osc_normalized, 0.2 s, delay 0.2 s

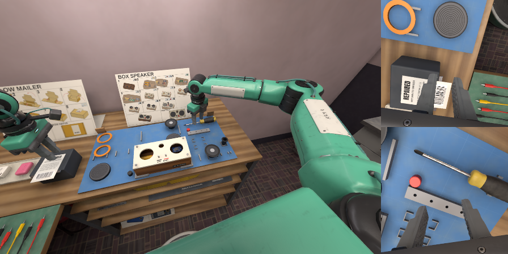R 646 -238 87, 0 -4 -100, 49 -87 3, 48. L 538 342 181, -1 0 -100, -100 8 1, 22. Base. Camera 133 -25 570, 68 -23 -70, -32 -95 0

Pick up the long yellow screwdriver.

[0.100, -0.116, -0.038, -0.012, 0.034, 0.573, 0.13, 0.000, 0.000, 0.000, 0.000, 0.000, 0.000, 0.60, 0.000, 0.000, 0.000]
